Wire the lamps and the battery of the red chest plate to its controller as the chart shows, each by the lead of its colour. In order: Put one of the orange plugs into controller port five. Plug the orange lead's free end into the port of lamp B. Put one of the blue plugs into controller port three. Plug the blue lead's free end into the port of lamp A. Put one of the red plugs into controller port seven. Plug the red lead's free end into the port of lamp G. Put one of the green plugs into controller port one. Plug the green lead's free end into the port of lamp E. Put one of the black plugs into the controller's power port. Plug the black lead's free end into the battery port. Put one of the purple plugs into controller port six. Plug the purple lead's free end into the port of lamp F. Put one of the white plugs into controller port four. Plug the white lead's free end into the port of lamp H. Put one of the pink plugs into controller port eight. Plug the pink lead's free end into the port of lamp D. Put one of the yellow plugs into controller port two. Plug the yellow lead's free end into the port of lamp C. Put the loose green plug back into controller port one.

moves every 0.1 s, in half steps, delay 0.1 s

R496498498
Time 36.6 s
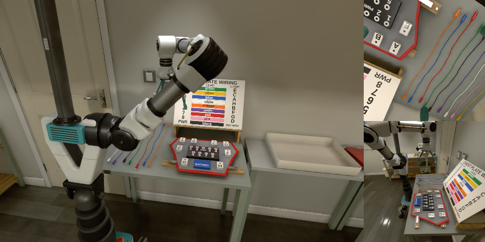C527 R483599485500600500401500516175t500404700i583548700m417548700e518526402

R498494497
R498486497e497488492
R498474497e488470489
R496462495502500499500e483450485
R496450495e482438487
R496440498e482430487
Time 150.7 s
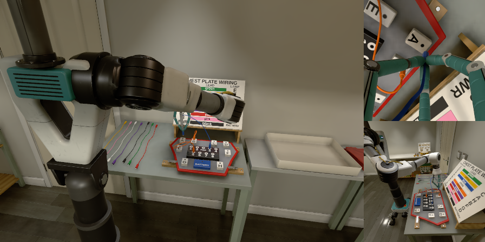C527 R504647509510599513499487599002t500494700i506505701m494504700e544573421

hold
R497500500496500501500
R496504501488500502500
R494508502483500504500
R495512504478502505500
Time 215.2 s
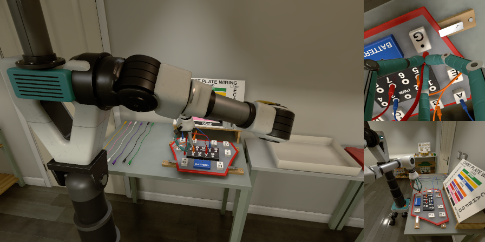C527 R507647458502599516449487585003t500493700i507503700m493504701e566566379

hold
hold
hold
R496502498498500497500
R494508499491500492500
R493514501486502488500e482522542
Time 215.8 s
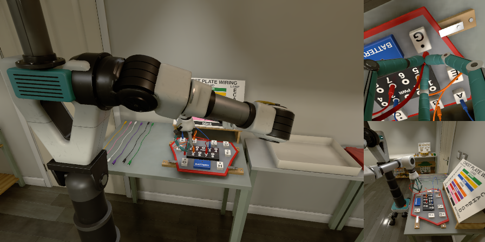C527 R507647458503599515448489585003t500493700i507503700m493504701e566567380

R491520502482502487500
R491520502484502487500
R496520501490500490500
R498516501493500495500
R502512503496500501500
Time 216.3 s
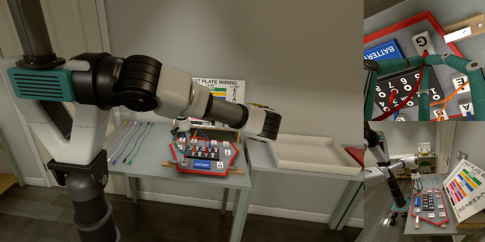C527 R507651458510599506449500586003t500493700i507503700m493504701e562572388

R502510503493500508500
R504508502493500513500
R503506500492500516500
R502504499494500515500
R499504498496500511500
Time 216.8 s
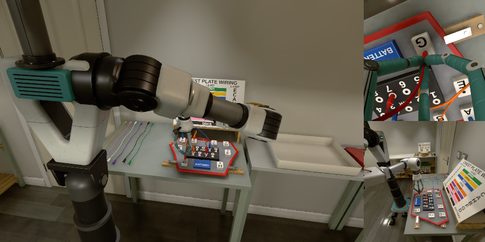C527 R507653459503600502449500586002t500493700i506503700m492504701e563571387

hold
R498504497498500504500
R498502497
hold
hold
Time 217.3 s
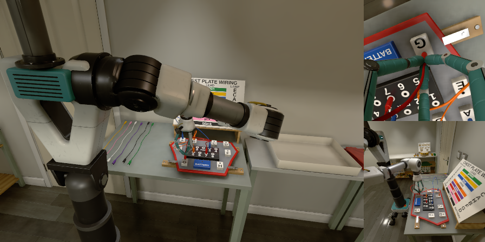C527 R507653459500600501449499586002t500493700i507503700m492504701e563570387

R496506495
R497508492
R497510492
R497512492
R498514494
R498516494
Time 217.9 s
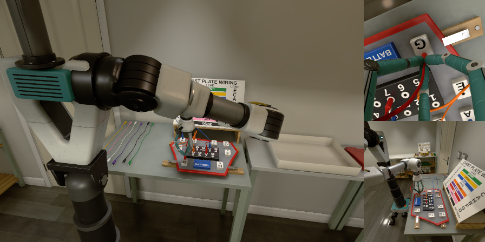C527 R507653458500600501449499586002t500493700i507503700m492504700e563570386

R498518494
R498518494t500499500i499500500m504497499
R497520492
R498518494
R498514494t500502500
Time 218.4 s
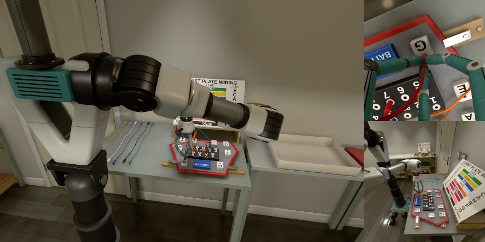C527 R507655458500600501449499586004t500492700i507503700m492503700e563571386

Rt500503500
R498510494t500504500m502499500
R499508496
R498504497
R498502497
hold
Rt500500499
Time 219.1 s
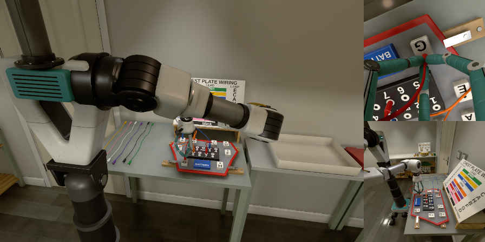C527 R507655458500600501449499586004t500493700i508504700m492504700e563571386

Rt500499499
hold
R498502497
Rt500502499
Rt500498500i501501499m499501499
Rt500491500i507505499m494505499
Rt500483500i513508499m487508498
Rt500483500i517510500m481512499
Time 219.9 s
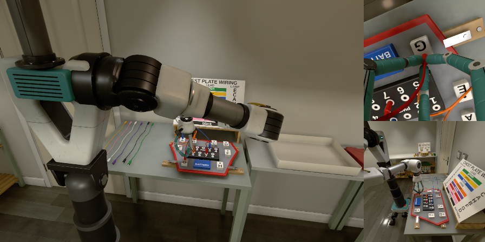C527 R507655458500600500449500586014t500486699i511507699m489507699e563571386

Rt500486500i514508500m485508500
Ri507504500m493504501
hold
hold
R497496500
R497488500
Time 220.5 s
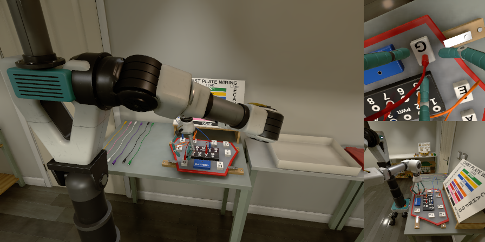C527 R507655458500600500449500586050t500469699i527516699m473516700e563571386

R497472500
R498440497
R495408497
R482382499500498500500
R463374501500492500500
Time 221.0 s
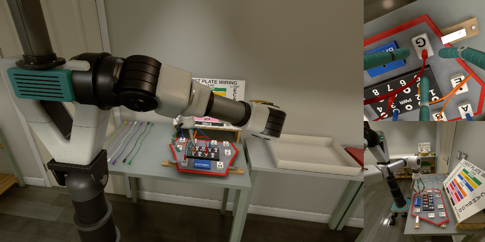C527 R507643458500600501449499586050t500469699i527516699m473516700e564567387

R431394504499472498500
R401424507497448500500
R374458509497420500500
R359484510497402500500
R354510509497394500500
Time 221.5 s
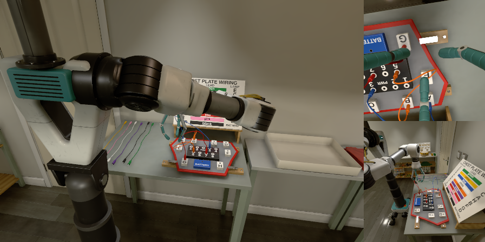C527 R488629460500600500421500562050t500469699i527516699m473516700e558570402

R352534510497398500500e419546600
R357560509497412500500
R361582511498424501500
R364598509500434503500
R365604508500438503500
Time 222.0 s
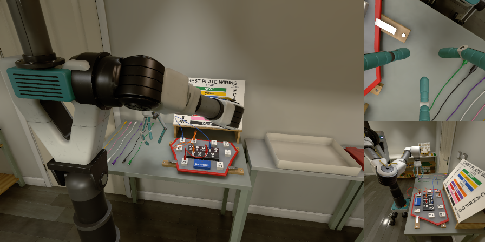C527 R461641462500600497400500506050t500469699i527516699m473516700e540581421

R365606508500440503500
R370604507500442503500
R388590507501452502500
R413570506501462502500
R446542502501476502500
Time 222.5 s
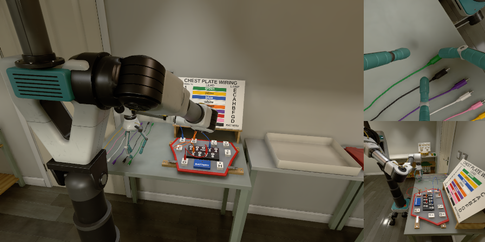C527 R437661464500600496405499470050t500469699i527516699m473516700e520590430

R472520500
R489506499
hold
hold
hold
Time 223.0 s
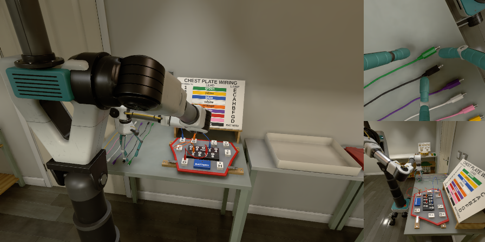C527 R434663464500600496407499464050t500469699i527516699m473516700e518591431

hold
Rt500501500i503501500m501499500
hold
Ri503502500
Ri502502500
Rt500501500i502502500m501500500
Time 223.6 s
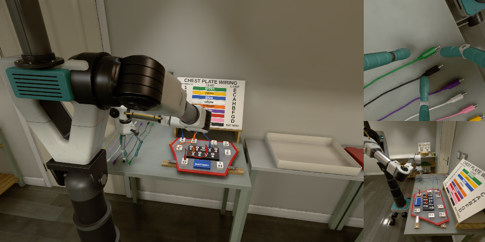C527 R434663464500600496407499464051t500470699i531518699m474515700e518591431

Ri503501500
Ri503501500
Ri503501500m501499500
Rt500501500i502502500
Ri502502500
Ri503502500
Rt500501500m501500500
Ri503501500
Ri502501500
R497500500t500503501m503498501
R498510504
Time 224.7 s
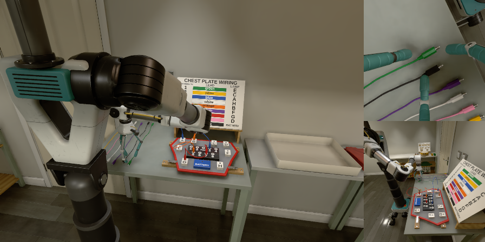C527 R434663464500600496407499464053t500472699i538522699m476514699e518591431

R499520511503498500500t500503501m503498501
R500530516t500503501m503498501
R501532517t500503501i501501501m504498501
R502528512t500504501m504497501
R501522507t500505500m505497500
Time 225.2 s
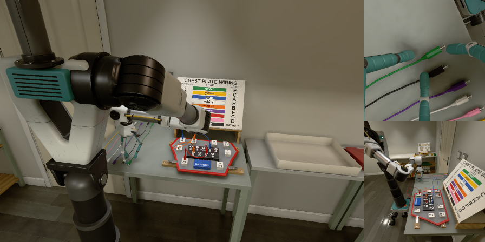C527 R434668467500600497407499464047t500477701i539522699m481511701e517592430

R500514503t500506499m506497499
R498508501t500507499m506496499
R497504500t500506499i499499499m506497499
Rt500506499m506497499
Rt500506499i498498499m505497499
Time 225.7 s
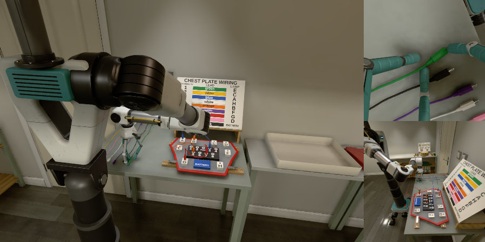C527 R434671468500600497407499464034t500487700i539523699m490506700e517593430

R497498500498500501500t500505499
R498496501491500502500t500504500
R499494506480500503500i499500501
R499490508470500504500i500501501
R500488510461500506500i501501501
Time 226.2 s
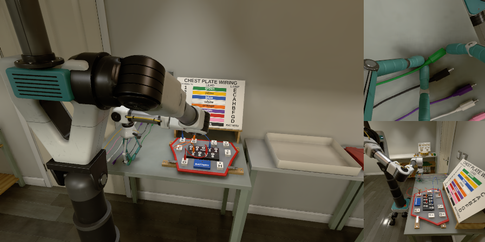C527 R434671468498600492407495464025t500493700i538521699m494504700e515592431

R500482510454500506500
R499480511451500509500
R499478511451500509500
R497480510455500508500
R498484507467500506500
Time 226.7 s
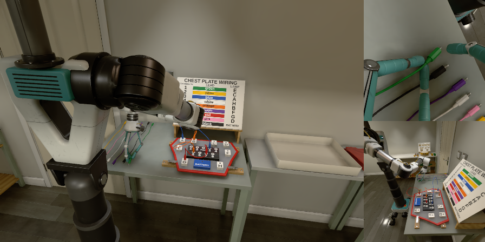C527 R434667468494592461407480468026t500494700i538522700m494504700e508589438

hold
hold
hold
hold
R499498498
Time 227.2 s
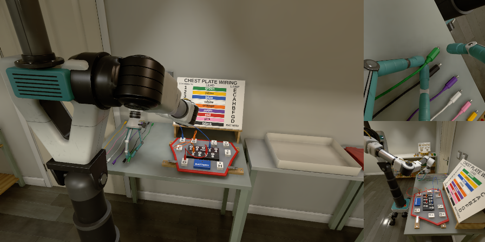C527 R434666468492587451408474470026t500494700i538522700m494504700e505588440

Ri493496500
Ri497498502
Ri497498502
Ri497498502
Ri495497501
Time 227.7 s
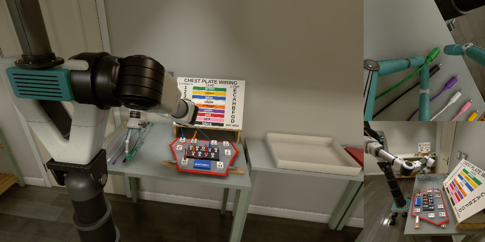C527 R434666468492587451408475470023t500494700i535520702m494504700e505588440

Ri494496500
Ri493496500
Ri493496500
Ri494497500
Ri493496499
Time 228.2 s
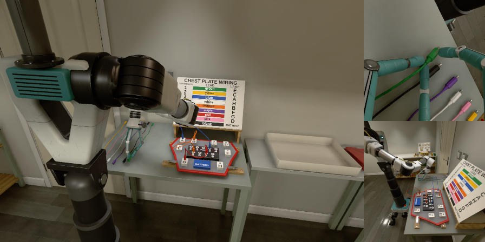C527 R434666468492587451408475470015t500494700i525514702m494504700e505588440

Ri493496499
Ri494496499
Ri494497500
Ri494497500
Ri494497499
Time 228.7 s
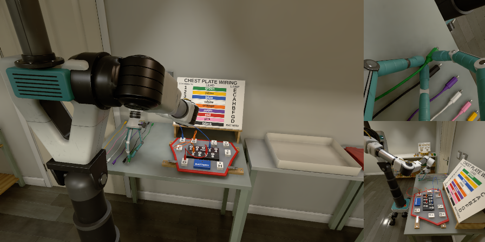C527 R434666468492587451408475470009t500494700i516509701m494504700e505588440

Ri493496499
Ri494496499
Ri494496499m501500500
Rt500500499i492495497m502499499
Rm504499499
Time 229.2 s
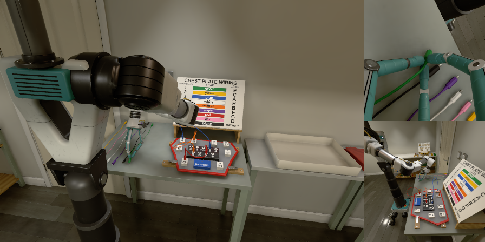C527 R434666468492587451408475470004t500493700i509505701m493503700e505588440

Ri492495497m505499499
Rt500503499m507500499
Rt500504499i492496497m508501498
Rt500506499
R499492498t500504500i493497498m507501498
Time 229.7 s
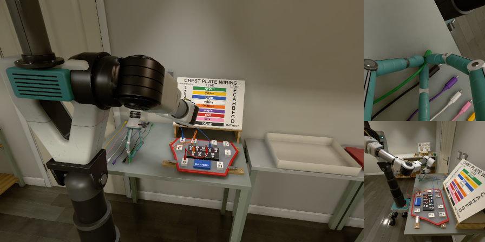C527 R434665468492587451408475470003t500493699i508504701m494503700e505588440

R499482498i494498498m506501498
R503464495
R510440490t500502499m504499498e529472508
R519416482t500500499m504497498e552446514
R530394474t500498499m504495498e568428515
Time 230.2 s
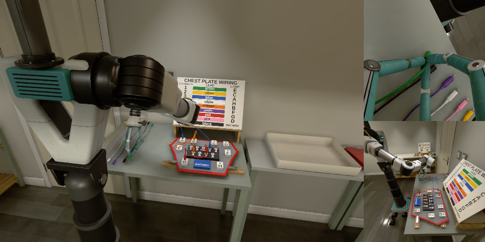C527 R435660467492587451408475470003t500495700i509505701m494505700e509584440

R541380465e581412512
R546370458e582412504
R549368456t500503500m501501500e582402501
R551368454t500502501m502503500e577398497
R550368457t500502501m503504500
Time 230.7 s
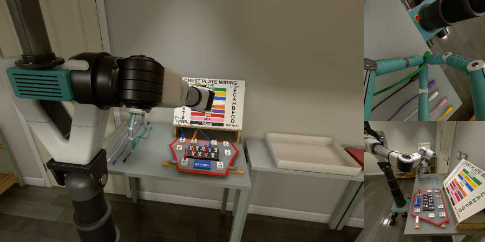C527 R444636461492587452408475470003t500492700i508505700m493503700e525566441

R550368457t500503500m505503499
R556378468501494502500m506501498e565408479
R569396481507486505500t500503498m506498498e566412470
R587426507516472510500e567432459
R610460532525456516500e572462443
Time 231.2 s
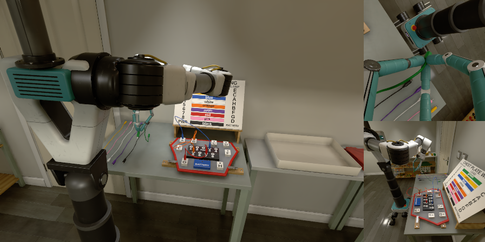C527 R456613455492588454410474466003t500494700i508505700m494506700e539549437

R628490554531444519500e573486431
R638510567535436521500e569496427
R640528573536432520500
R640538573535430518500
R638546574534430517500
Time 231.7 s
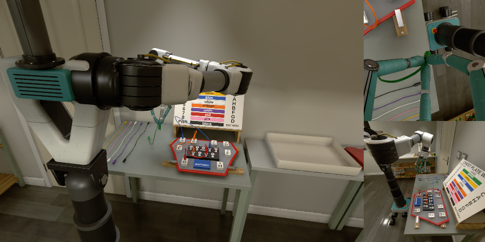C527 R481613468494596471434474429003t500494699i508505700m494506700e552548423

R638550574532430515500
R633554571533432512500
R626560566529436510500
R604572553522448508500
R575590540512466508500
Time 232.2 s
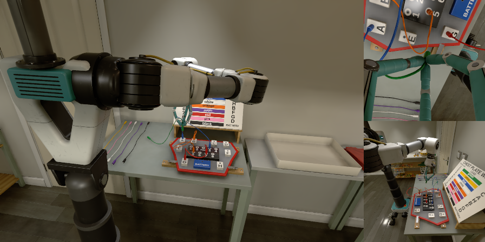C527 R508624483493599488475486404003t500494699i508505700m494506700e559552411

R546600525503480508500
R524598514499492506500
R512582508498496504500
R504562502
R502540499498500501500
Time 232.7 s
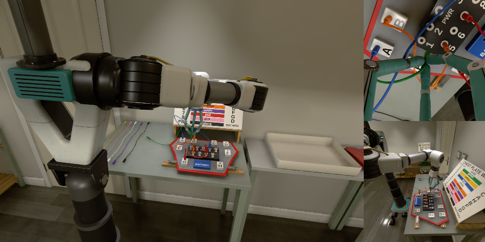C527 R516643488489599488487487402003t500494699i508505700m494506700e557558412

hold
hold
hold
R496498498
hold
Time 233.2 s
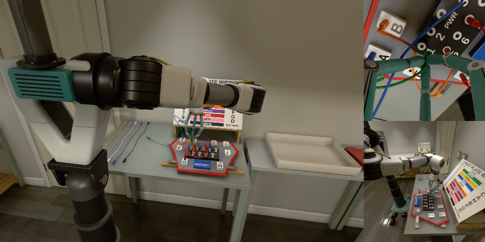C527 R517647488488599488487486402003t500494699i508505700m494506700e557560412

hold
hold
R498500497507500499500
R499504496514502499500
R501510494524502498500
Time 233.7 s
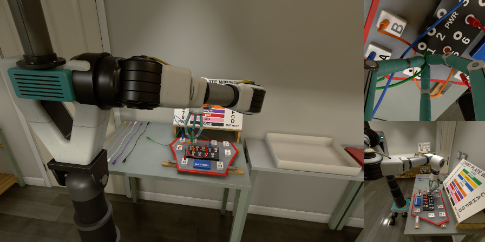C527 R516647488489599489487488402003t500494699i508505700m494506700e558560410

R501512492528502500500
R497514492526500500500
R495516494518500501500
R492514496512500498500
R490514497505500496500
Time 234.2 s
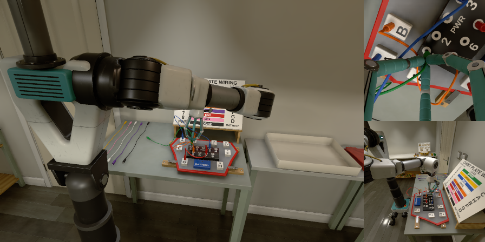C527 R517650488489599505486503401003t500494699i508505700m494506700e561560402

R490512497498500491500
R492510499493500485500
R493510501492500483500
R493508501492502483500
R496506501493500488500
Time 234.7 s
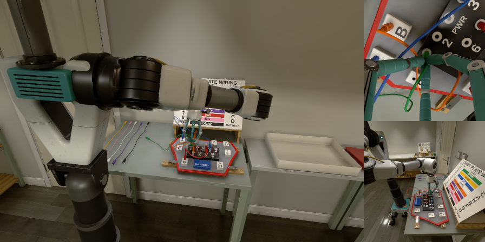C527 R516652488496600503487502401003t500494699i508505700m494505700e559562406

Rt500499500m500496499
R500504497498500497500t500499501m501494499
Rm502493499
R499502496t500502501
Rt500505499i496499499m505497499
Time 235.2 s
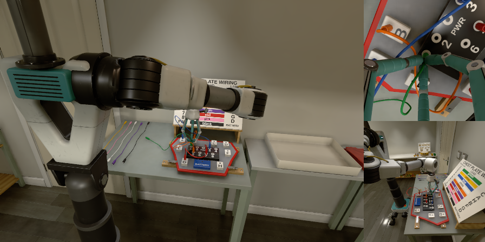C527 R516653489500600501487501401004t500491701i506503700m492502700e558563408

Rt500507498i495499499m506499499
hold
hold
hold
hold
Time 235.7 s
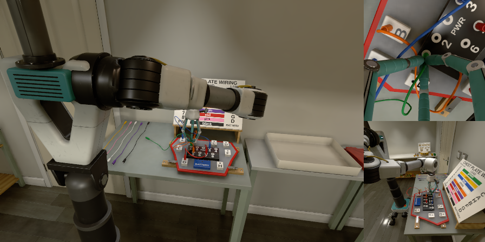C527 R516653489500600501486501401003t500493700i506504700m493504700e558563408

R499504493
R501506492
R501510492
R501512492
R499514493t500501499
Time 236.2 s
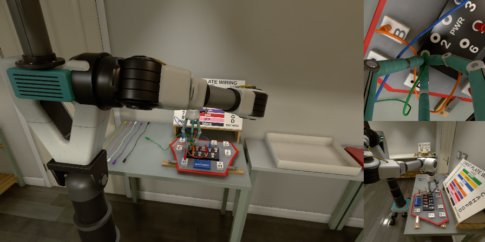C527 R516653488500600501486501401003t500493700i506504700m492504700e558563408

R499516493t500500499
R501518494
R501518494i496499499
R499520496t500504499
R498520494t500506498m504499499
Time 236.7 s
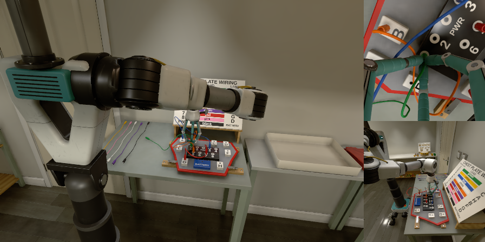C527 R516654488500600501486501401003t500491700i506504700m492503700e558563407

hold
R498512494
R498510494
R499506496
R499504496
R498502497
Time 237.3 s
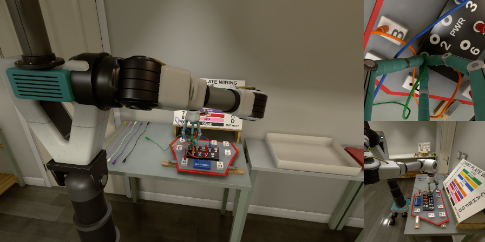C527 R516655488500600501486501401003t500492699i506504700m492503700e558563407

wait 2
R498502497t500497500i503501500m499502499
R498500497t500490500i509504499m493505499
R498492497t500483500i515508499m487509499
R498474497t500481500i517509500m483510500
R498440497t500485500i513508500m487508500
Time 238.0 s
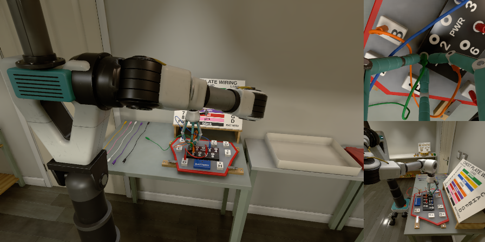C527 R516655488500600501486501401028t500479699i517510699m483510699e558563407

R496410498t500493500i507504500m493504500
R485384504500502500500
R475376510500506500500
R457390519498524501500e492466532
R443416528498546501500e479478547
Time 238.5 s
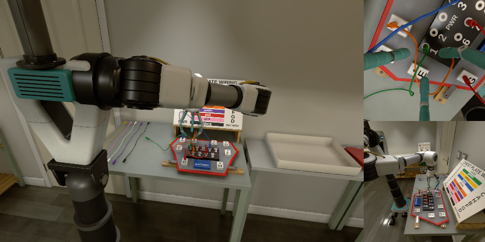C527 R514636489500600501484501401050t500469699i527516699m473516699e559557409

R435450534498574501500e470494555
R432476536498598501500
R433492535498612501500
R435496534498620501500
R435500531498622501500
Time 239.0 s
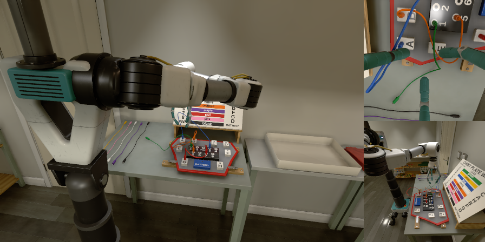C527 R502629496499600500434500425050t500469699i527516699m473516699e552558420

R434500532500622503500
R434500532500622503500
R434500532500622503500e456520541
R435502534498624501500
R433506535498622501500
